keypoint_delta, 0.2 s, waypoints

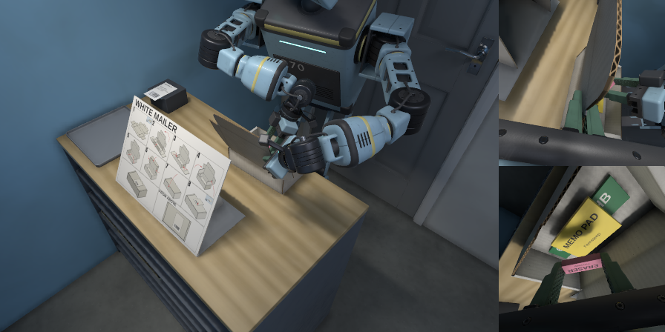R 57 743 849, -45 89 -7, 17 1 -99, 54. L 44 668 702, -39 65 65, 62 -35 71, 3. Base. Camera 836, -1 71 71, 100 2 0

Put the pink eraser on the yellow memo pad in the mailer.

R505535492503500490500499508 L499500500498501497504498503 B500500500
